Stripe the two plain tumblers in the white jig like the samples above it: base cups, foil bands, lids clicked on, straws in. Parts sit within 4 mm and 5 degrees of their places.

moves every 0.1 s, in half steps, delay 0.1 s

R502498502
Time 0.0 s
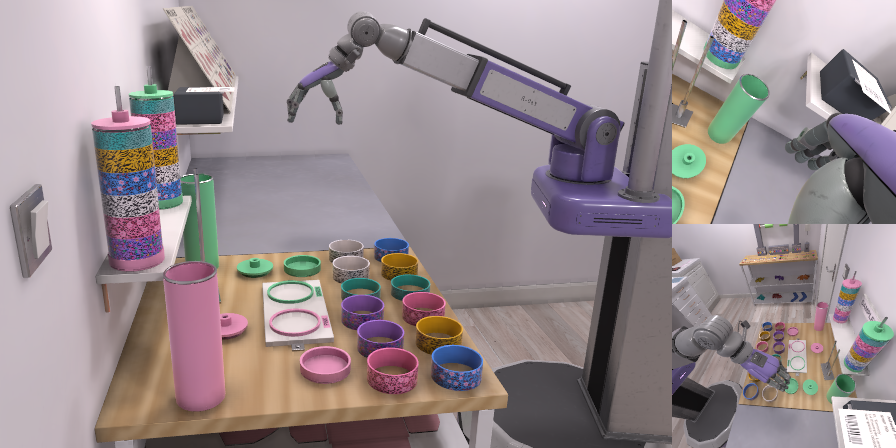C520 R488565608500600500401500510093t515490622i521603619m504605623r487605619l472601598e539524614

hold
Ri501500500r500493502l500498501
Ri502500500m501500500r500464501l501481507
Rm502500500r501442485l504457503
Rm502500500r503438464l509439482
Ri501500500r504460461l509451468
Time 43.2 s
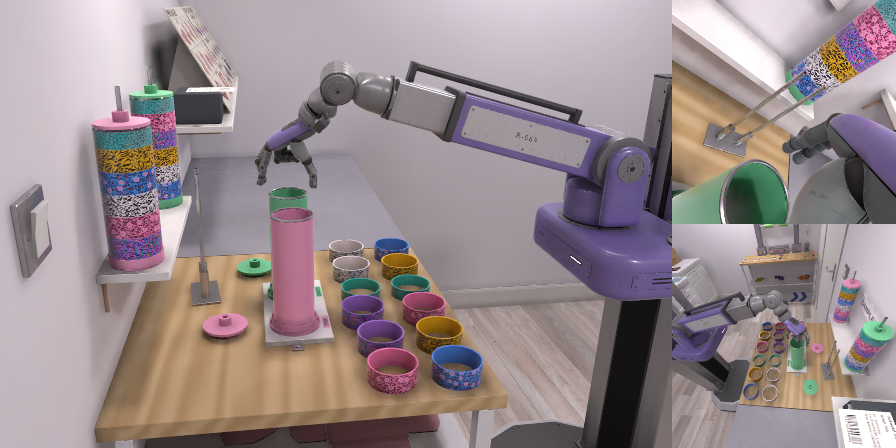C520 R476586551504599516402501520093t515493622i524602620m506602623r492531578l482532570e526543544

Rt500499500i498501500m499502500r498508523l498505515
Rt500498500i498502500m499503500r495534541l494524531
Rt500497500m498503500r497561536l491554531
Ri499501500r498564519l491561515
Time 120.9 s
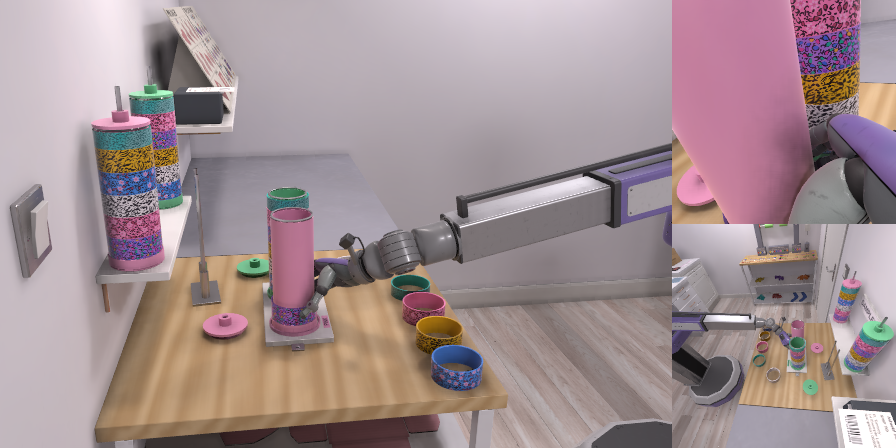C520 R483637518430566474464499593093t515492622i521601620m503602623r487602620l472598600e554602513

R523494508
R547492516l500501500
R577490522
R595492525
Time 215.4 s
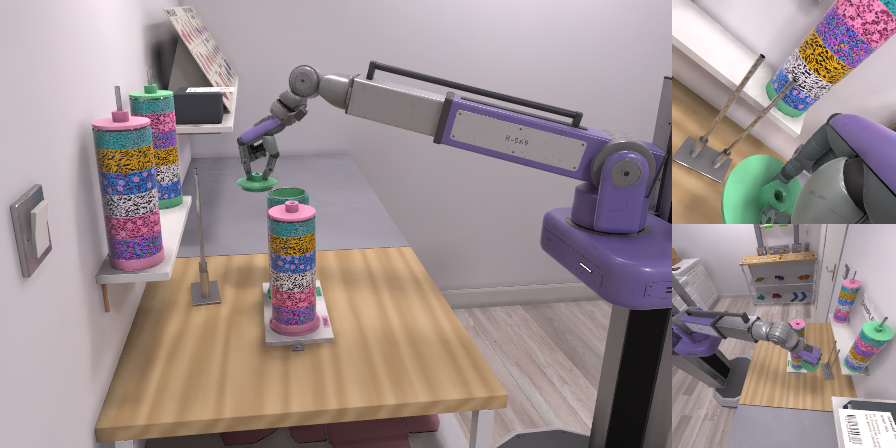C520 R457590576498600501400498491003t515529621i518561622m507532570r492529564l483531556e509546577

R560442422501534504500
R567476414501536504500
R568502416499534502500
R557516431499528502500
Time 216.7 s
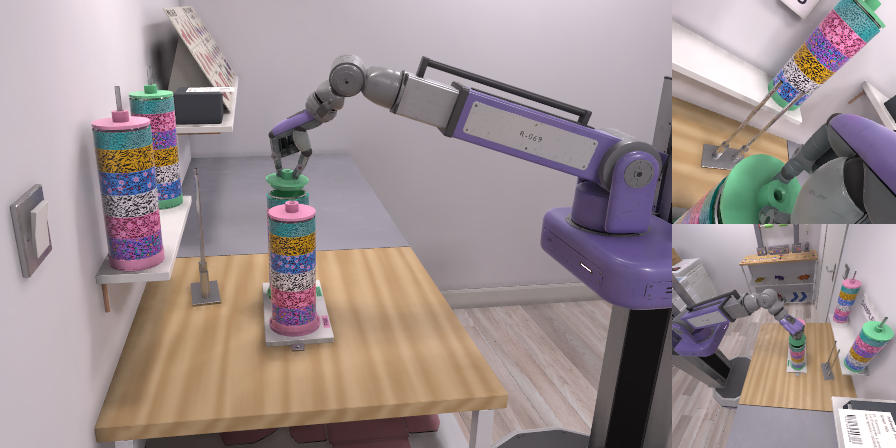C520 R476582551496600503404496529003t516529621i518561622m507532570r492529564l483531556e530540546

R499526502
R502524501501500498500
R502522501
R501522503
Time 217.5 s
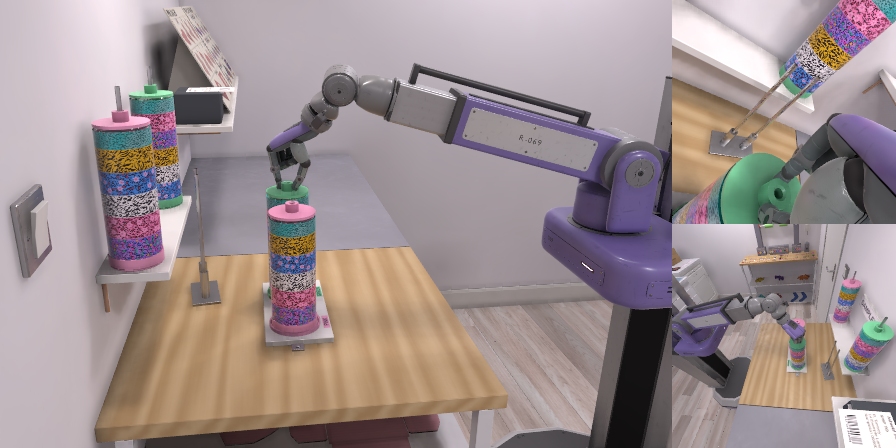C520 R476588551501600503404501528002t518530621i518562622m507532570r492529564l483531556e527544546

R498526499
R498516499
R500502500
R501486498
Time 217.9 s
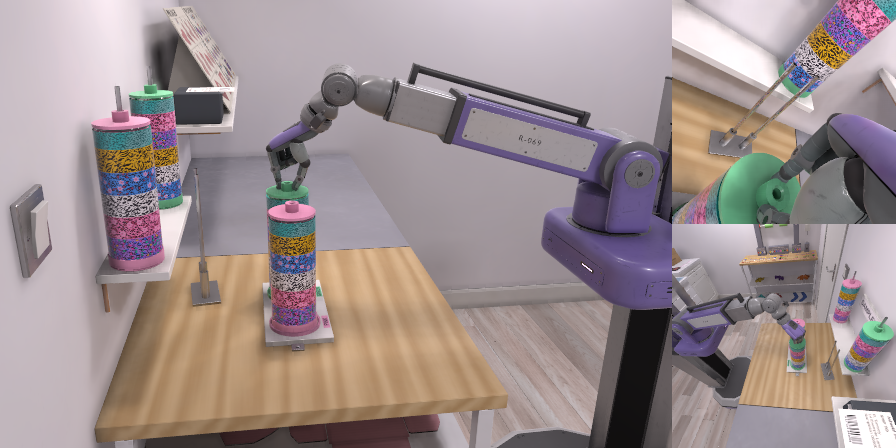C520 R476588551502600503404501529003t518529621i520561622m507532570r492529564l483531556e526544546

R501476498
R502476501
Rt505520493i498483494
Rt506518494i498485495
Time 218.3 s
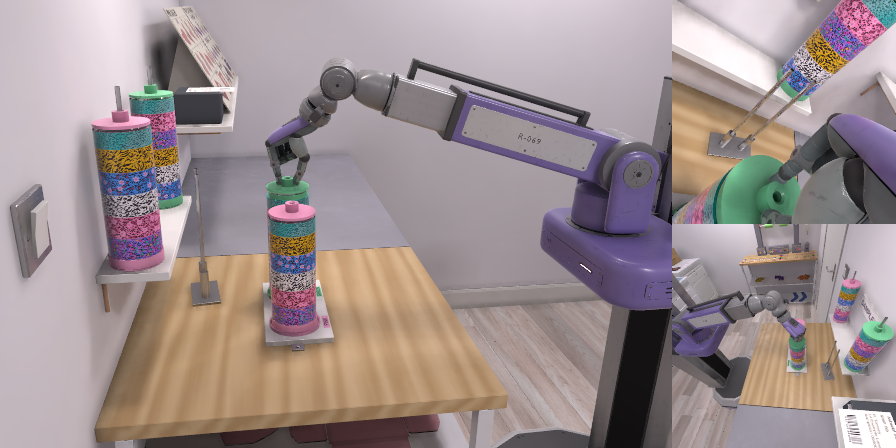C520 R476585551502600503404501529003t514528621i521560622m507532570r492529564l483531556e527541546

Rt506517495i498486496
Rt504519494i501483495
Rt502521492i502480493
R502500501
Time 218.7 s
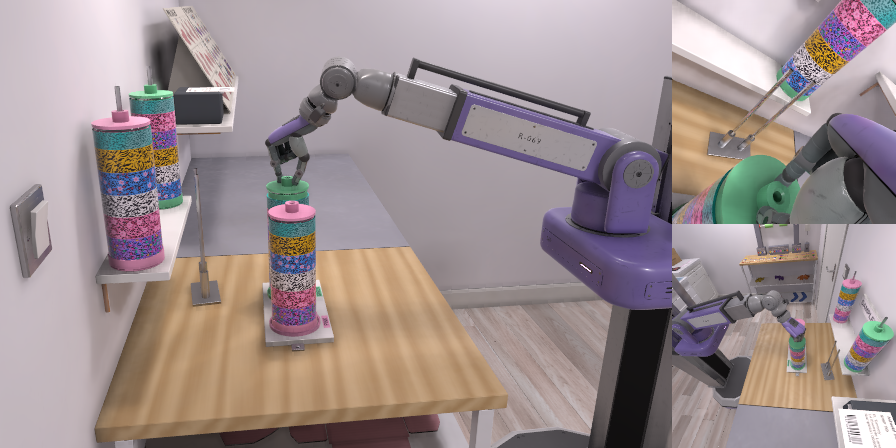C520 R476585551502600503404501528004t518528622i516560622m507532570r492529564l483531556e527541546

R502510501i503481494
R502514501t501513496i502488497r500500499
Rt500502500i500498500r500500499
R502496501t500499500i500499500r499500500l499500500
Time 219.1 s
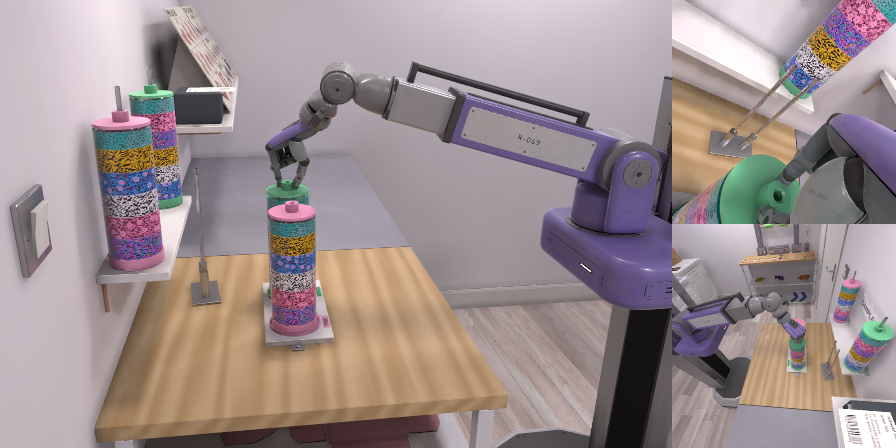C520 R476587551502600503404501528003t517529621i516561622m507532570r492529564l483531556e527543546

Rt500499500i500501500r499500500l499500500
Rt500500499r500500499l501500500
Rt500499500i500501500r501500500l501500500
Rt500496500i499504501m500500501l501500501
R501498503t499493500i499511500m500501507r500500505l500500506
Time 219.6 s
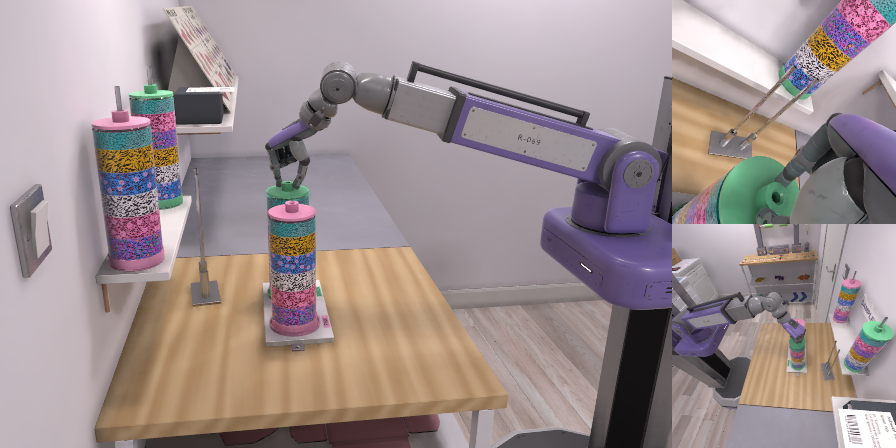C520 R476587551502600503404501528007t517526622i516563622m507532570r492529564l483531556e527543546

Ri499511500r499501510l500500507
Rt499497500i500507500m500503511l500500507
Rt498501500i500502500m500502507r499501506l500499506
Rt499502500m499502506r500502505l500501508
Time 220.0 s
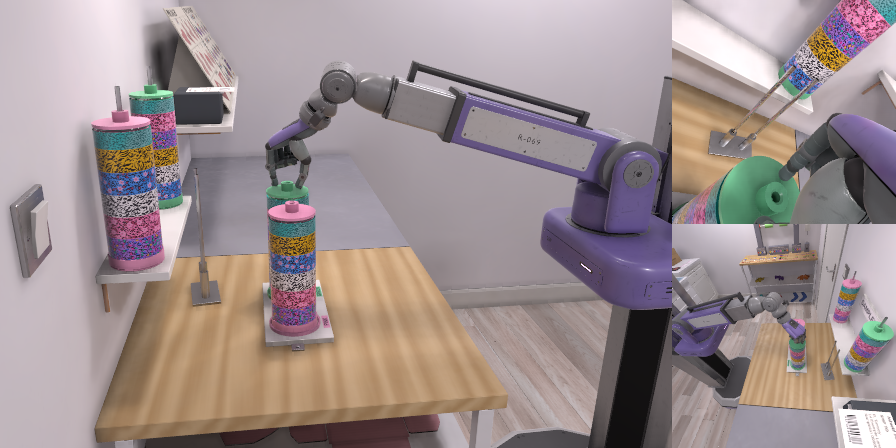C520 R476587551502600503404501528019t516520622i515574623m507533577r492530573l483531562e527543546

R502500501r500501503l500501503
Rm500501503r500501502l500501502
Rm500501503r500500501l500501502
Rl500501503
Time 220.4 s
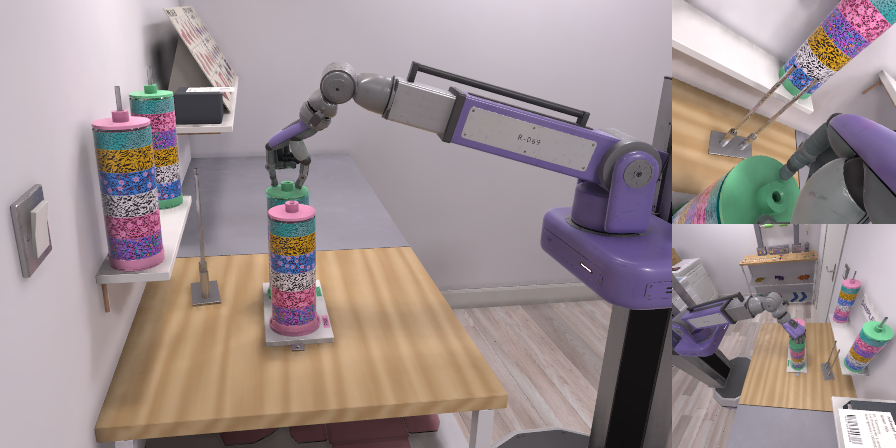C520 R476587551502600503404501528018t515521622i515574623m506535584r491531577l482532568e527543546

Rm500501502
hold
R501488503
R501474503m500500501
R502466501
R502466501
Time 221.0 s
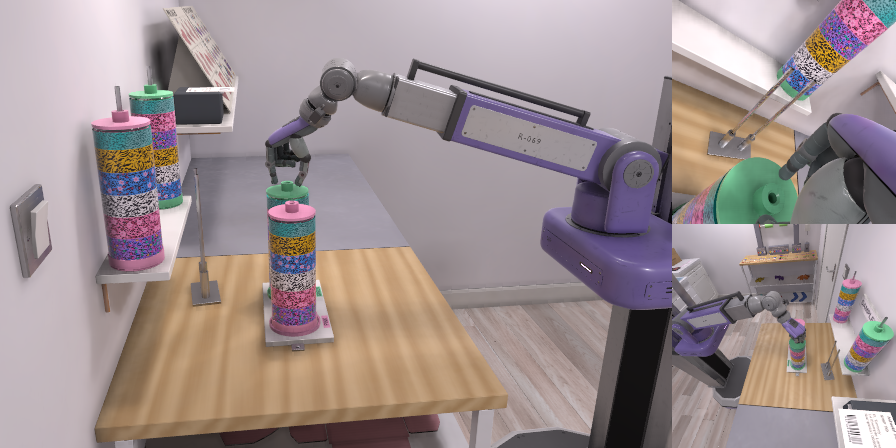C520 R476584551502600503404501529019t515521622i515573623m507536586r491531579l482532570e526541546

R502474501
hold
hold
hold
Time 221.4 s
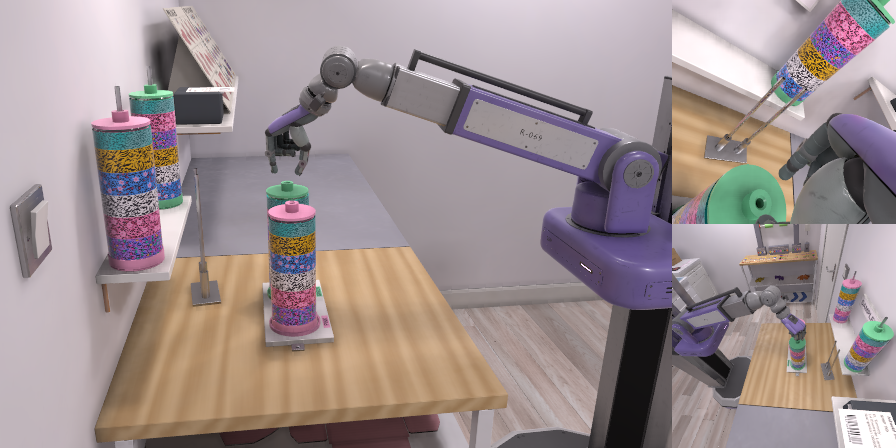C520 R476580551502600503404501529019t515521622i515573623m507536587r491531579l482532570e526537546

hold
Rt500495501i500507500
Rt499484502i500518499
Rt499474501i500525497
Rt500474500i501523496
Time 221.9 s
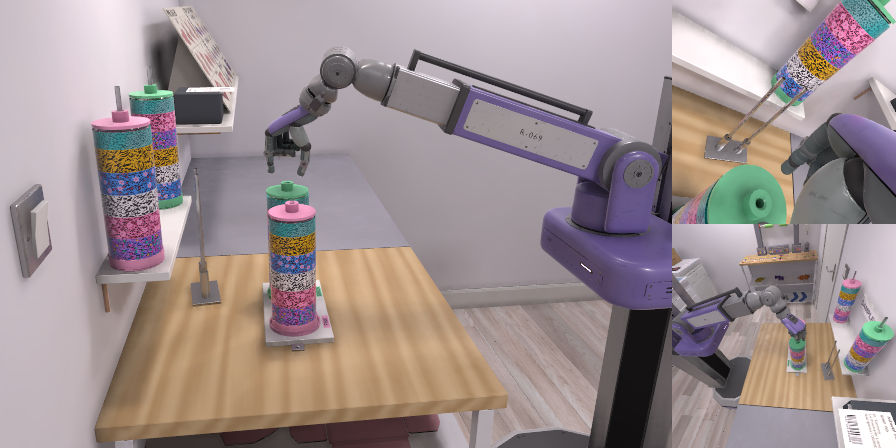C520 R476580551502600503404501528034t515512623i515585623m507536587r491531579l482532570e526537546

Rt500482498
hold
Rt500497499i500502499
hold
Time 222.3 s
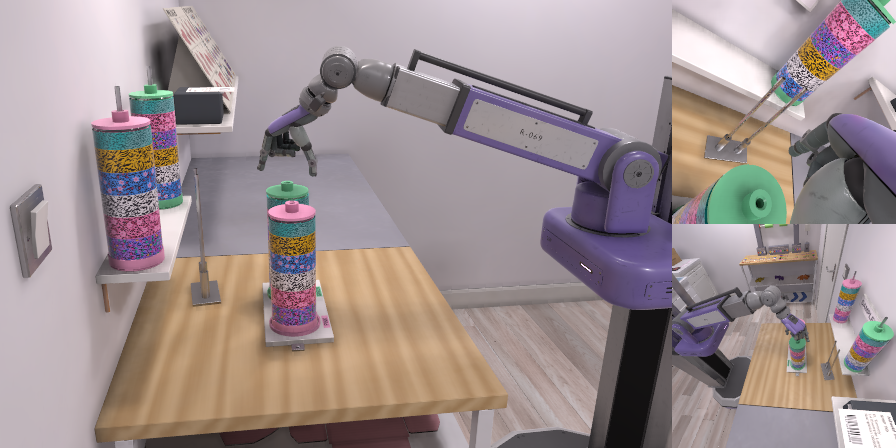C520 R476580551502600503404501528065t515490622i516603619m507536587r491531579l482532570e526537546

R493496502t500503500i499498501
R474490501500498500500t500507500i499494502
R449484501499496502500t500510500i499491502
R420478499499492502500t500511500i500490503
R399476498497488501500t500510498i500491499
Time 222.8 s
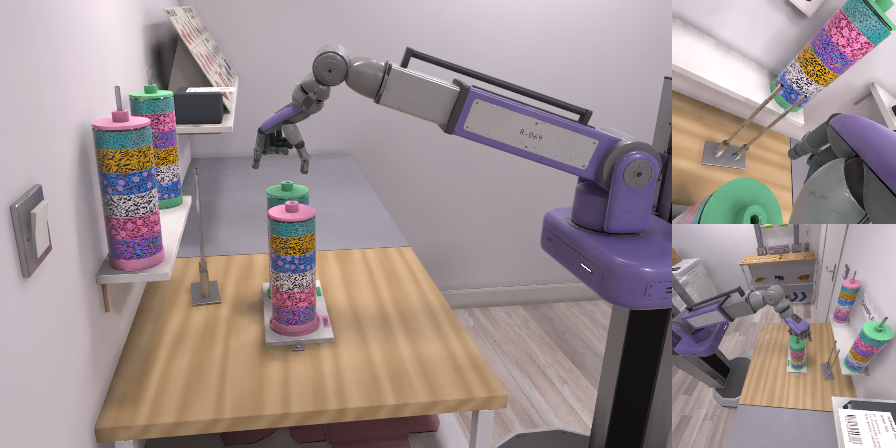C520 R471578551502600503404501527056t515496622i515598620m507536587r491531579l482532570e521535546

R388482498497484501500t500511490i500491494
R386490499497482503500t500511487i500491489
R386500499497478503500t501509487i501490485
R396506501497478503500t501508492i501490489
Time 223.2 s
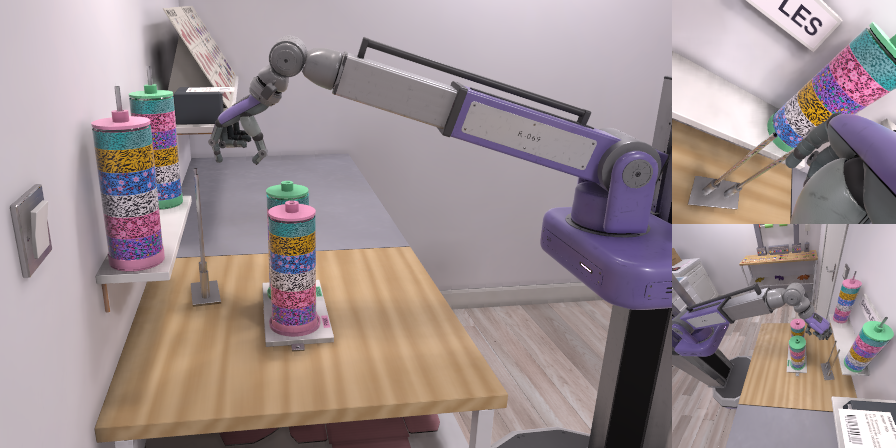C520 R448575551502600502401501517035t515511614i515585616m507536587r491531579l482532570e500532549

R417510500499480504500t501509494i502490494
R447508500499486504500t501510496i501490498
R477502500t501510498i501495500
Rt501504499i501495500
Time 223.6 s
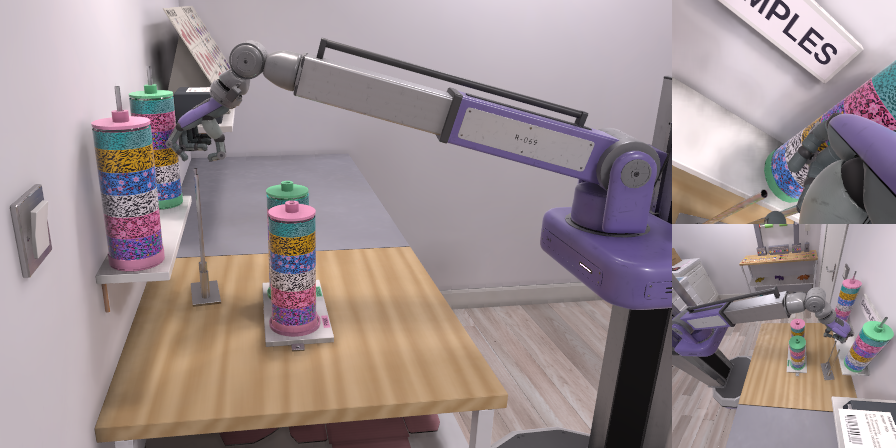C520 R431577550500600501400500504018t517522605i517573605m507536587r491531579l482532570e483533552

Rt501503500
Ri500497500
hold
R502502501t499500499i500496498m500500499r500500499
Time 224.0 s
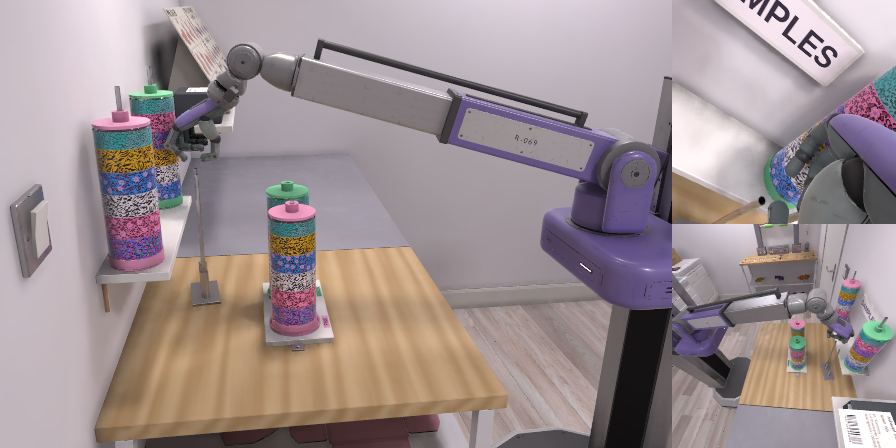C520 R430577550500600500400500503010t518527604i518568605m507536587r491531579l482532570e482533552

R504514501t499500500i500499500m499500500
R506528500i501498499
R506540500498500499500t500499500i500500501m500500501
R504546499t500503500i500498500
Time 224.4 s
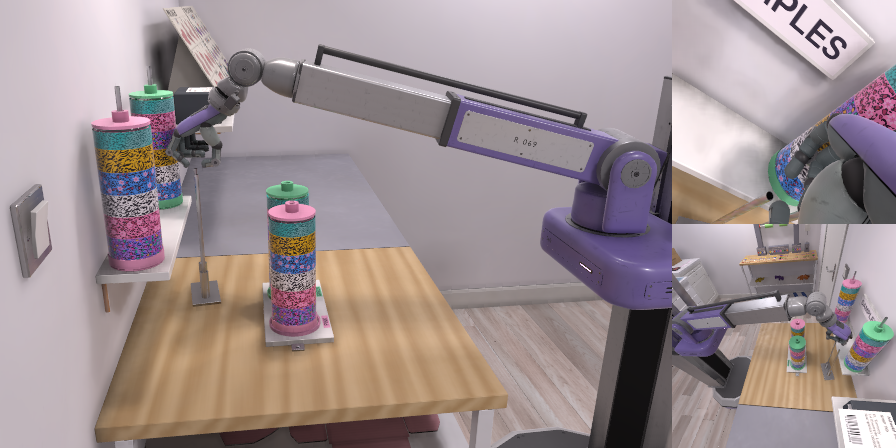C520 R430580550500600500400500503009t517528604i518566605m506536586r491531578l482532570e483536552

R502540501t501502500m501500500
R502528501t501500500i500499500
R502512501t500502500
Rt500502499i500498499
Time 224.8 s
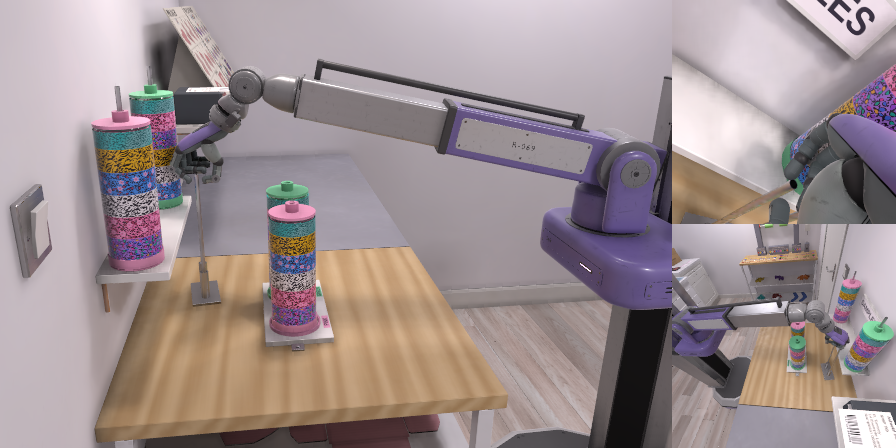C520 R430589550500600500400500503007t518529604i518565605m507536587r491531578l482532570e483543552

Rt500499500i500500499m499500500
Rt500501500i500501500
Ri500501501
hold
hold
R504496501
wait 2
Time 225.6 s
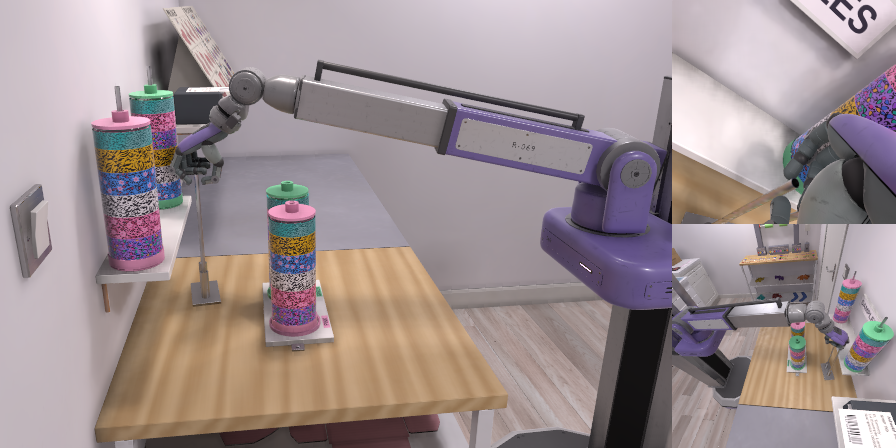C520 R430589550500600500400500503004t517531604i518565605m506536587r491531578l482532570e483544552

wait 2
Rt500501500i500498499
Rt500505500i500495499
hold
R503498499i501495499
Ri501495499
R502498501t500501500i501495499
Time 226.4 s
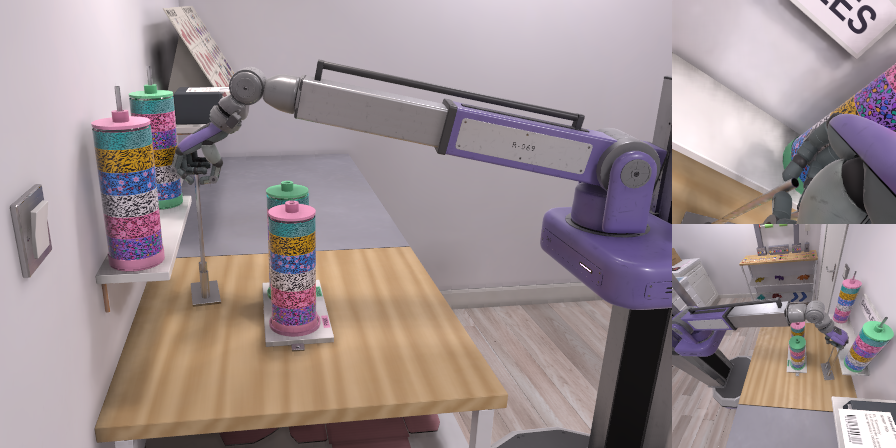C520 R430589550500600500400500503000t517536604i519560604m506536587r491531578l482532570e483543552

Rt500502500i501495499
Rt500499499i500499499
Rt500502498i500498498m500499498r500499498l500500499
Rt501504497i501496497m501498496r500499496l501499496
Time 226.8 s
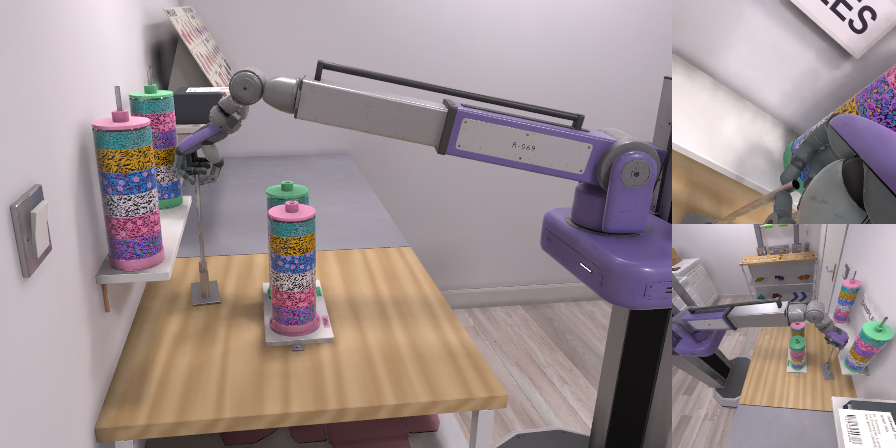C520 R430589550500600500400500503000t517536604i520556604m506536587r491531578l482532570e483544552

Rt501506497i501495497m501498496
Rt501506498i501494497m500498496r500499496l502499496
Rm500498496r500499496l501500496
Rm500498496r500499496l501500496
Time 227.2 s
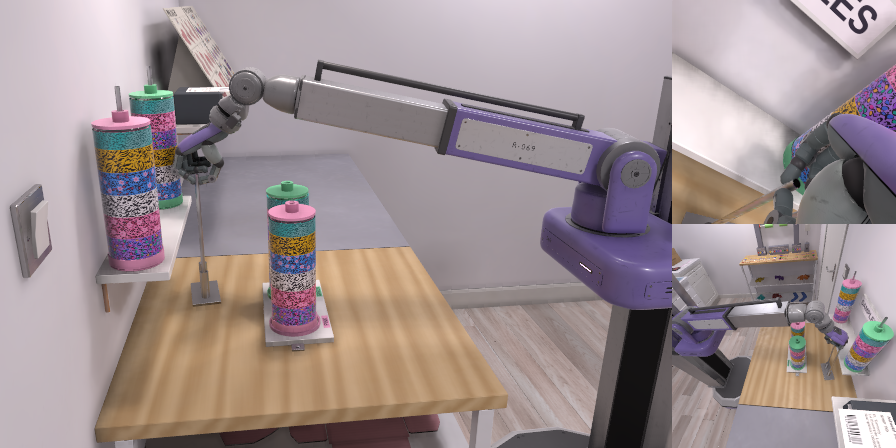C520 R430589550500600500400500503000t518538603i520556603m507534583r492530575l483531566e483544552

Rt500506497i501494496m500499496r500499496l501499496
Rm500499496r500499496l501500496
R502484501m500499496r500499496l500500496
R502464501m500499496r500499496
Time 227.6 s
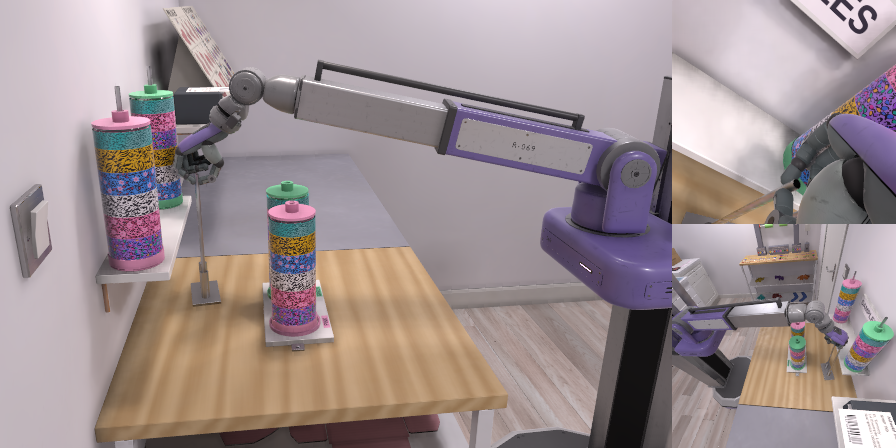C520 R430589550500600500400500503000t517538604i519556603m507532577r492529570l484531560e483544552

R504438501m500499496r500499496l500500498
R504416501
R510404501m500500497r500500497
R521400501500502500500
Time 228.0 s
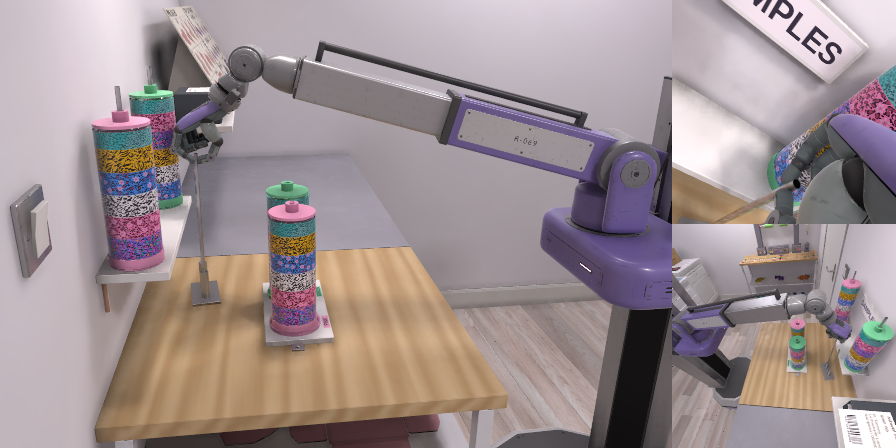C520 R431576550500600500400500503000t517538604i519556603m507531573r492528566l483531557e483534552

R537400503499504502500
R556400503499508502500m500501498r500501498
R569402503500510500500
R575402504501510498500
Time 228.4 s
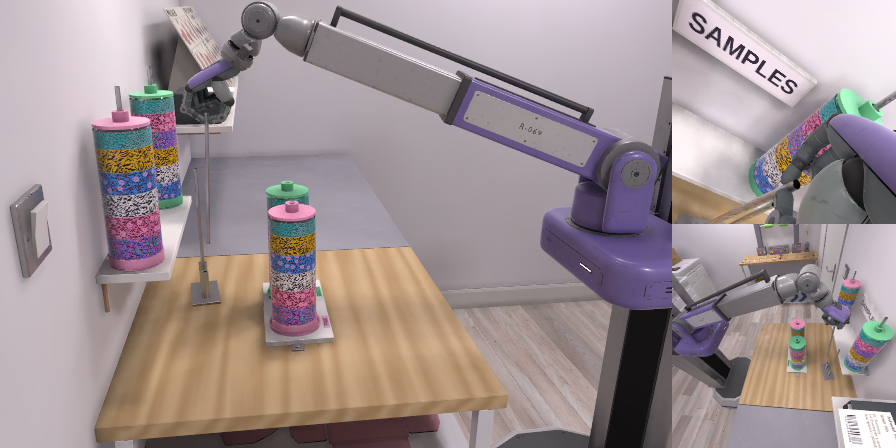C520 R439556550499600499400499507000t517538604i519556603m507532571r492528565l483531557e490517552

R575404505501508498500
R576404506500510500500
R579406505500510500500
R581406506500510500500
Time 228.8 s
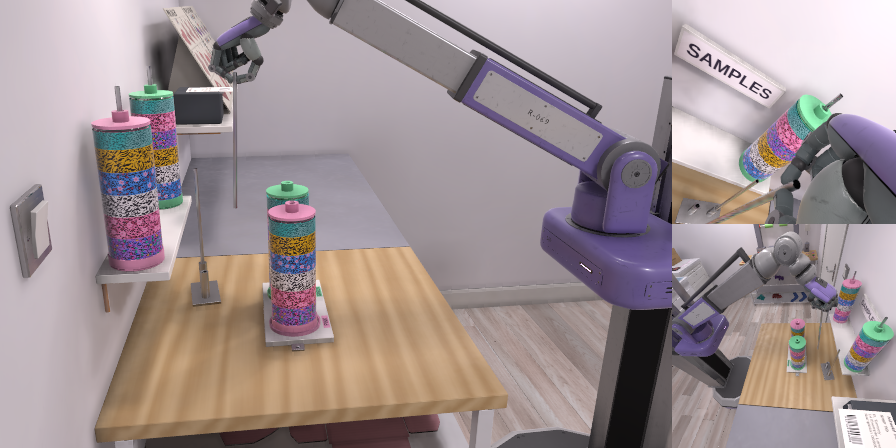C520 R452539551499600500401499513000t517538604i519556603m507532570r492529565l483531557e503501551

R579416505501510498500
R575434505501508498500
R563460503
R545486504
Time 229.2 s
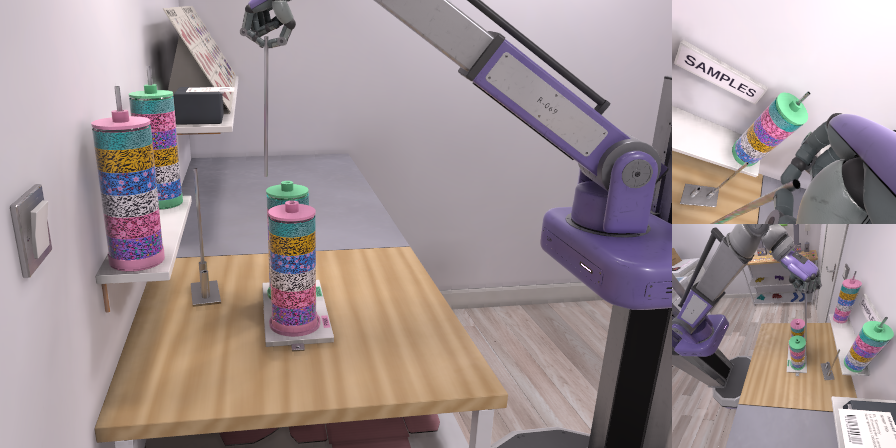C520 R470521551499600500402499520000t517538604i519556603m507532570r492529565l483531557e517487550

R528500504
hold
hold
hold
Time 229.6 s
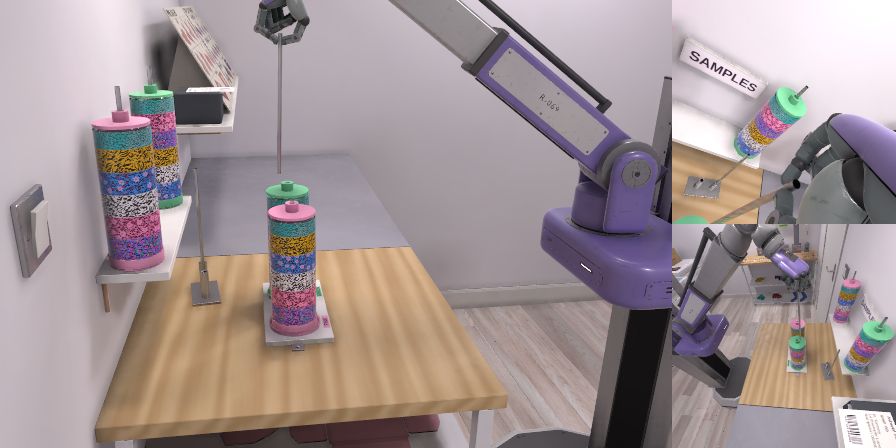C520 R474521552499600500402499520000t517538604i519556603m507532570r492529565l483531557e523486550

R502498501500502500500
hold
R510502497
R517504495
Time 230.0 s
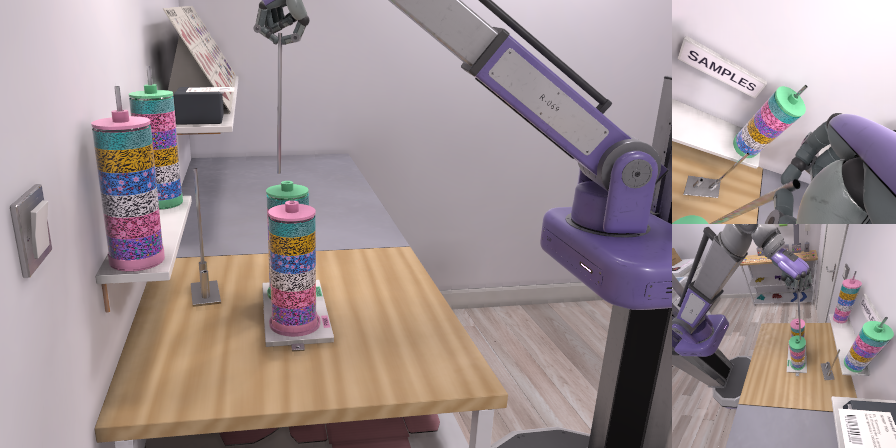C520 R475521552499600500402499521000t517538604i519556603m507532570r492529565l483531557e523486550

R521504495
R521504495
R517510495
R511512498
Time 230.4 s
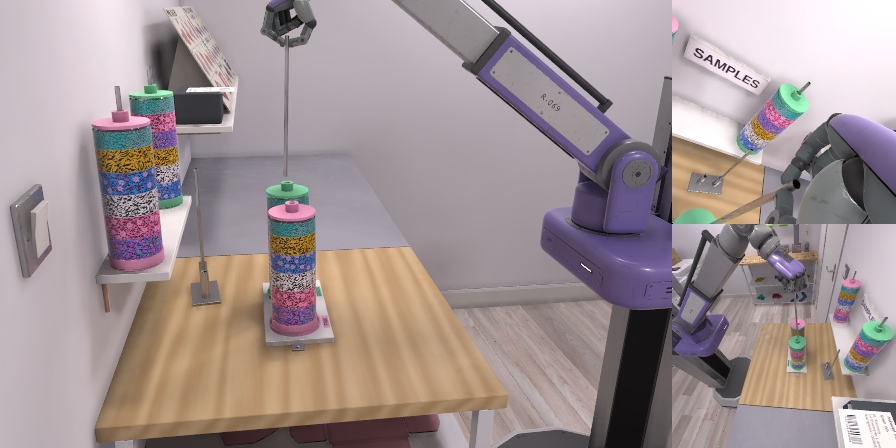C520 R478522550499600500402499521000t517538604i519556603m507532570r492529565l483531557e526487548

R506514500
R504514501
R501516503
R501514503
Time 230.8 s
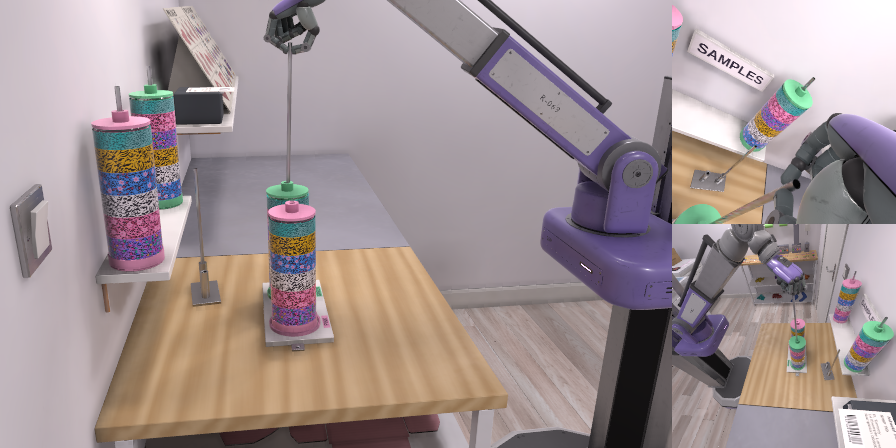C520 R479525550499600500402499521000t517538604i519556603m507532570r492529565l483531557e528490548

R502508501
R502502501
hold
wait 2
R497518503499500497500
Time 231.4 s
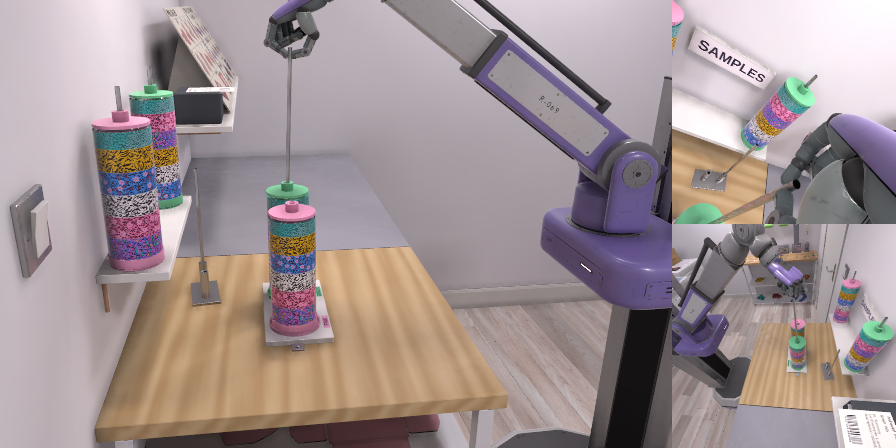C520 R479527550499600500402499521000t517538604i519556603m507532570r492529565l483531557e528492548

R492538506498500495500
R487558508498500495500
R487568508498500495500
R492584506
